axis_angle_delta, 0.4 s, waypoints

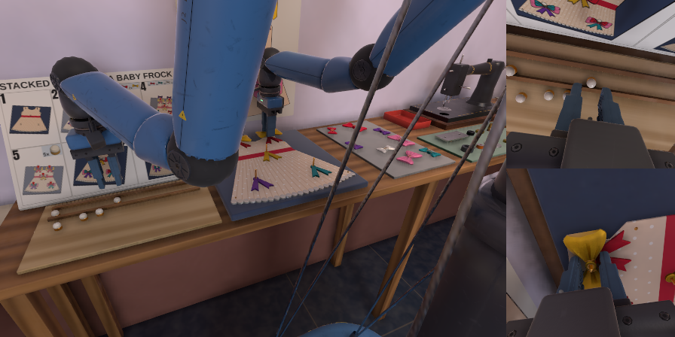R 592 -49 37, 0 0 -100, -100 4 0, 24. L 423 431 61, 0 -1 -100, -4 -100 1, 24. Base. Camera -182 334 389, 80 -33 -50, -39 -92 -1

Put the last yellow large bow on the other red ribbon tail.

right position: 0.0 0.0 -0.6; rotation: 0.50 -0.85 0.15 0.1; gripper: 3.9
left position: 0.0 0.0 0.0
base: 0.0 0.0 0.0
